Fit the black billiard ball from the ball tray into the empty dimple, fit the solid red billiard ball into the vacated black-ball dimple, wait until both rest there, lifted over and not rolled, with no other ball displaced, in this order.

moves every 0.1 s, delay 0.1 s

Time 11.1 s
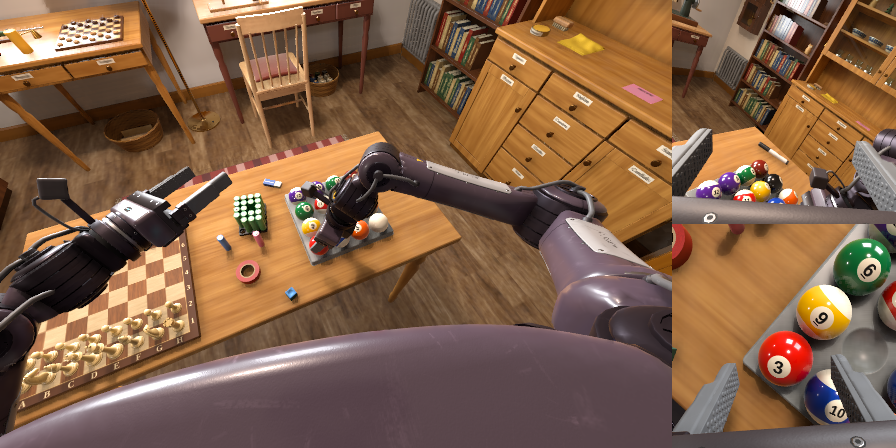C558 R486646331465593515538500592072e582583304 L443578324554507584579461452110e399604197

R499506499
R498513500
R497520500
R497524501500499500500
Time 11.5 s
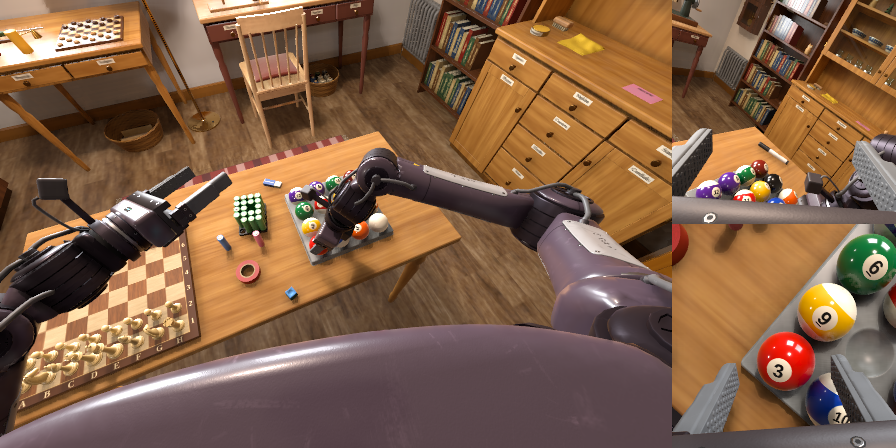C558 R485650331465593514538500593072e582584303 L443578324554507584579461452110e399604197

R497522501
R498517501500500500500
R499511500
R500507499
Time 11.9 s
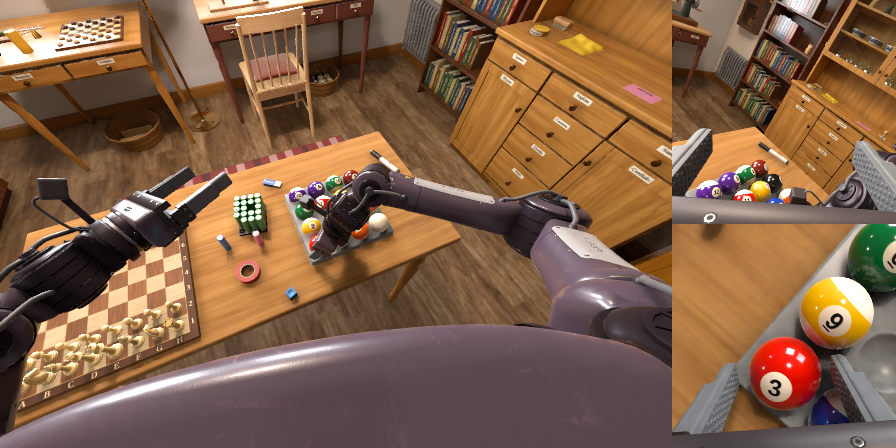C558 R484659332465593514537500593072e580588302 L443578324554507584579461452110e399604197

hold
R500500499
hold
R501499499500500500460
R501500499500500500460
